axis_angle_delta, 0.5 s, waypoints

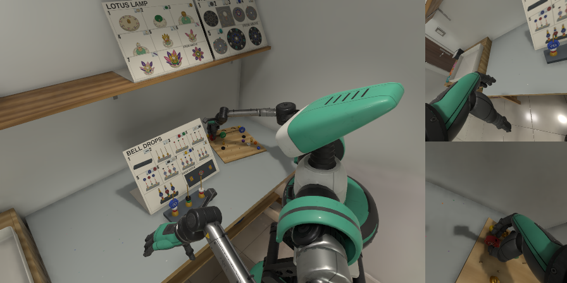R 587 -576 45, 2 0 -100, 69 -73 1, 26, tips 15 26 124, 24 67 125, 6 68 125, -10 40 66, -22 39 60. L 415 299 231, -1 0 -100, -100 0 1, 96, tips 15 12 123, 21 -106 124, 4 -106 125, -13 -107 122, -28 -104 102. Base. Camera 180 654 883, 26 -78 -56, -95 -31 0

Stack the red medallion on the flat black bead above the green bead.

right position: 0.0 -0.1 -0.2; rotation: -0.80 -0.59 -0.10 0.1; gripper: 2.4; thumb: 0.0 0.2 0.0; index: 0.0 -0.1 0.0; middle: 0.0 -0.2 0.0; ring: 0.0 0.0 -0.1; little: 0.0 0.0 0.0
left position: -0.1 0.0 0.0; rotation: -0.53 -0.81 0.25 0.5
base: 0.0 0.0 0.0
